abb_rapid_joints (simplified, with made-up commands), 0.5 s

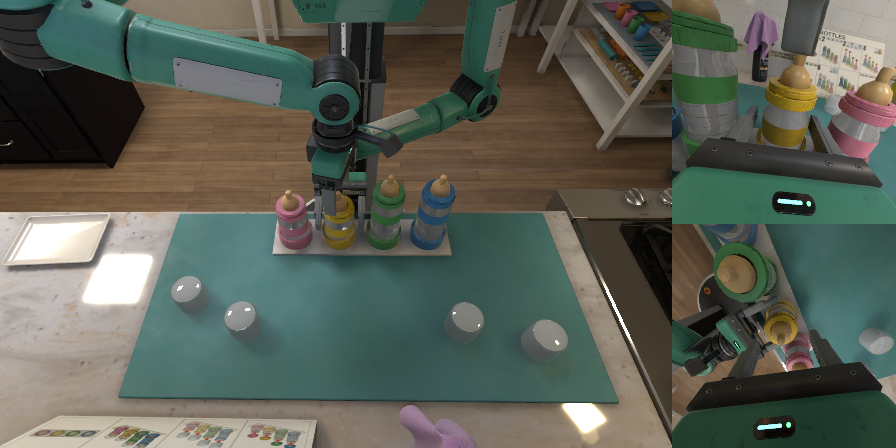R joints 86 25 -106 114 -101 75 17, 455 -44 162, 0 0 -100, 96 -26 0, 73. L joints 0 9 -64 96 -85 -64 -89, 454 -40 68, 100 -1 -3, -1 -100 0, 75. Torso joints 857. Base. Camera 905 -28 668, -60 -3 -80, -2 100 -2
T_ROB_R: MoveAbsJ [86.0,24.7,-106.5,114.1,-101.2,75.1,16.6], v10, fine, tool0;
T_ROB_R: g_MoveTo 73.4;
T_ROB_L: MoveAbsJ [0.5,8.9,-64.2,96.2,-84.9,-64.0,-88.6], v10, fine, tool0;
T_ROB_L: g_MoveTo 75.1;
Set_torso [856.8];
Set_base [0.0,0.0,0.0];

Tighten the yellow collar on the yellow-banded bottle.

T_ROB_L: MoveAbsJ [0.6,8.9,-64.1,96.2,-84.7,-63.9,-88.8], v10, fine, tool0;
T_ROB_L: g_MoveTo 50.7;
Set_base [0.0,-0.1,0.0];
